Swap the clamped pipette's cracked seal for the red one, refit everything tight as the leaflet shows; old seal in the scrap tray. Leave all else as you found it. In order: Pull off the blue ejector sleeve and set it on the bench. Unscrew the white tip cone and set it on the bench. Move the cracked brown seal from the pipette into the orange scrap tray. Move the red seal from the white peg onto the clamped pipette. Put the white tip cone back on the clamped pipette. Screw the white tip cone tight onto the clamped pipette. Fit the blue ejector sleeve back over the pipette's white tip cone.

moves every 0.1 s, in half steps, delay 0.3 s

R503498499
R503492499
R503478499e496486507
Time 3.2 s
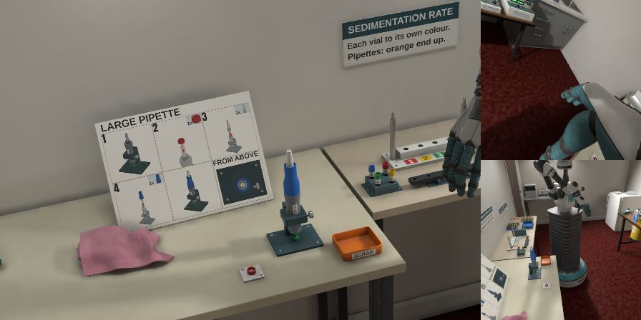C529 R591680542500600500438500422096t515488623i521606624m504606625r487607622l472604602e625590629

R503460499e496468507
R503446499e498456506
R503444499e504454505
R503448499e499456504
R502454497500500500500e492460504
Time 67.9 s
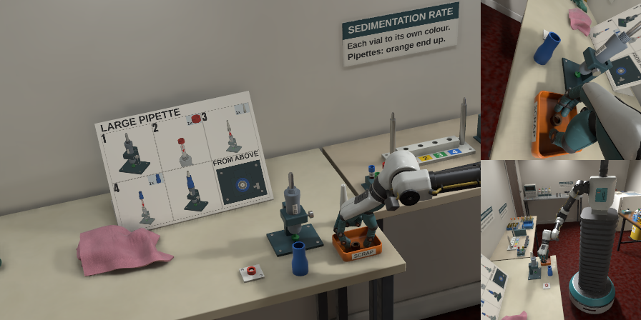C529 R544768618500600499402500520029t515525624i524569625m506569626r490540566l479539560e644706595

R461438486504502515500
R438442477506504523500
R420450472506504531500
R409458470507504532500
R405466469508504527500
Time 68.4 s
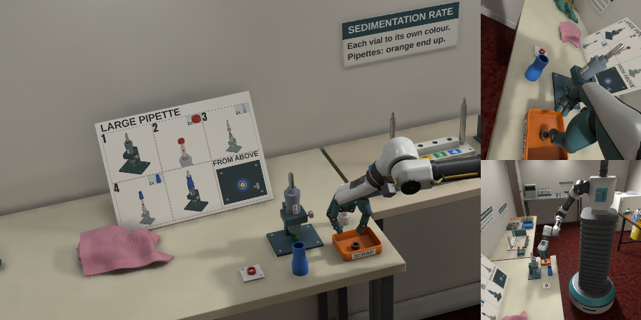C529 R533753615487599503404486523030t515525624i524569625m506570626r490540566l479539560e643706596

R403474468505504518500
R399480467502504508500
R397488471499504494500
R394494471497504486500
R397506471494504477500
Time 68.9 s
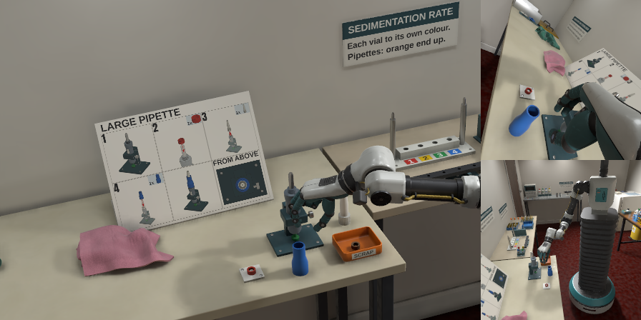C529 R507746608471595508408470525030t515525624i524569625m506570626r490540566l479539560e623715579

R403518473491504470500
R421532478493502471500
R444544483494502477500
R469548489496502485500
R487540494498502492500
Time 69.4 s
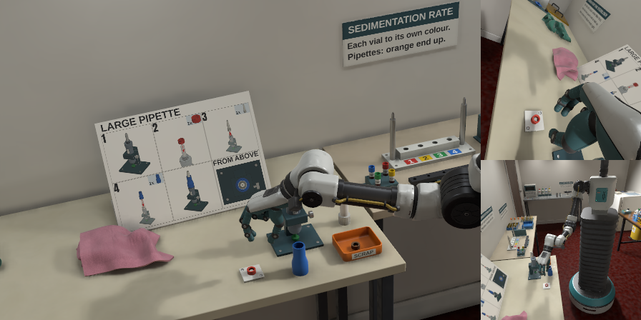C529 R482752601494600502405494529030t515525624i524569625m506570626r490540566l479539560e587707568

R499524497
hold
R503498499500500500500
hold
R501496498
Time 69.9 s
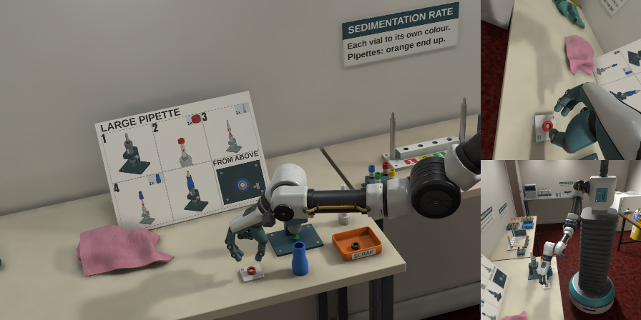C529 R479759600500600500405500530030t515525624i524569625m506570626r490540566l479539560e577700566

hold
hold
hold
R504496498
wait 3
R503520499
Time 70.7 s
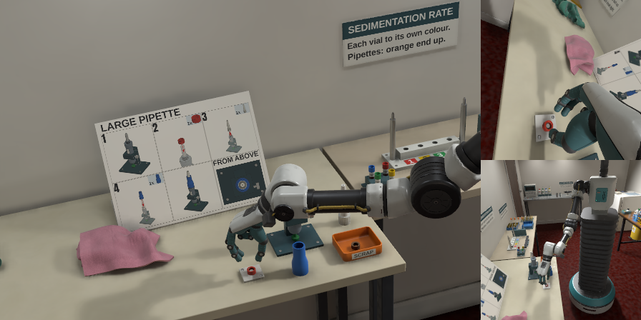C529 R480759600500600500405500530030t515525624i524569625m506570626r490540566l479539560e577700566

R504542501
R506546499
R501528498t500505501i500495501m500494500
R502514497t500511501i500489501m500488500
Rt500501500i499499500m500498500
Rt500509498i499494498m500495498r500500499l500500499
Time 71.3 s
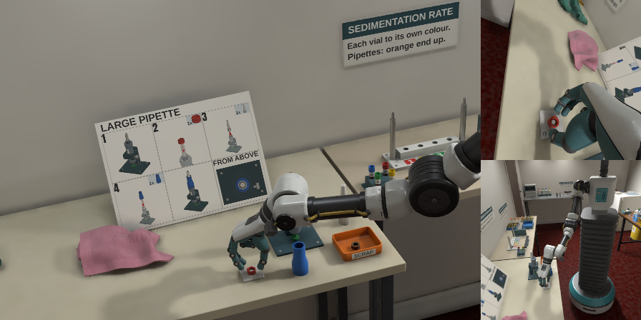C529 R480767601500600500405500530029t515525624i524569625m506570626r490540566l479539560e575699566

Rt501515495i498491497m500492497r500500497l500500497
Rt502520494i499488497m500489496l501500497
Rr500500497
Rr500500497l501501498
Ri498492497l501500498
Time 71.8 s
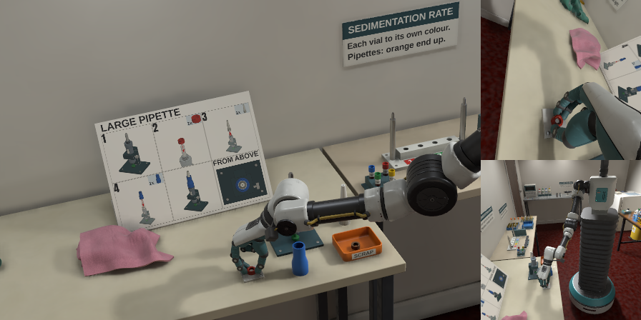C529 R480769601500600500405500530012t515533624i524560625m506560625r490540563l479539557e575699566

Rr500500497l500500498
hold
R501494498r500501497l500500498
R501476498
R503452499501498503500l500501498
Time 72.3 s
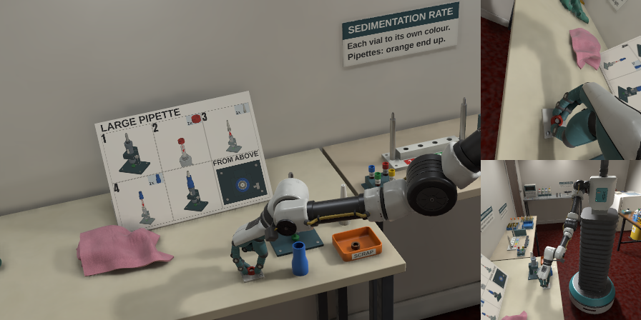C529 R480769601500600500405500530011t516534624i524560625m506560625r490540560l479540554e575699566

R512432508503498509500
R525420517505500518500r499501499
R535412526508502524500
R544410532509500530500r500501499l500501499
R548410540508500527500
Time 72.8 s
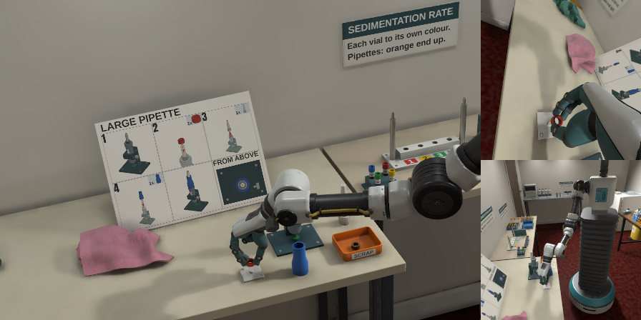C529 R482756603493600502405493529011t516534624i524560625m506560625r490541557l478541552e584705568

R552410545505500518500
R550410548501500503500
R547414549496500488500
R542422548493500478500
R539432546492498473500
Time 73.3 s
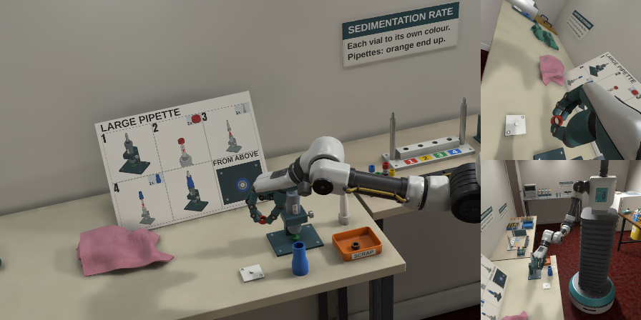C529 R494733614476597508408475529011t516534624i524560625m506560625r490542556l478542551e602710580

R535444541492498476500
R531456536495500479500
R527478528496500485500
R520496521498500492500
R512506511499500494500
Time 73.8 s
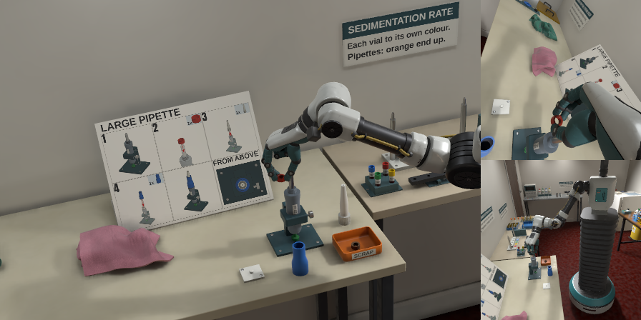C529 R505717625496600501404495529011t516534624i524560625m506560625r490542556l478542551e601701597

R506502502
hold
hold
R501504498
R501510498
